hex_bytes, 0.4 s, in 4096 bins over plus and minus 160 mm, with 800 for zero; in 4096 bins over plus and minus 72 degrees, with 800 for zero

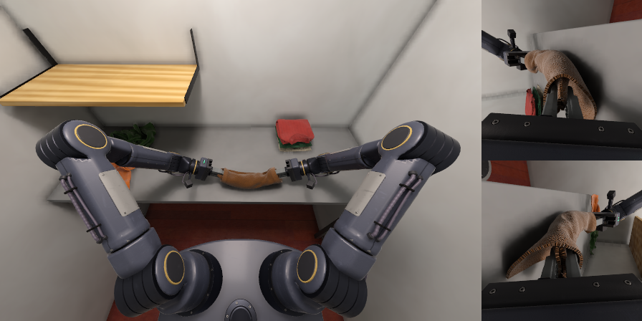R 141 609 391, -91 41 1, -41 -91 -1, 10. L -73 609 393, 91 41 0, -41 91 2, 11. Base. Head 0 52. Camera 1468, 0 79 61, 100 0 0

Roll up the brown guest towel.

7B67AC80F8657DAAEEEFA7BD85780D7A37ED513F14800800800800800
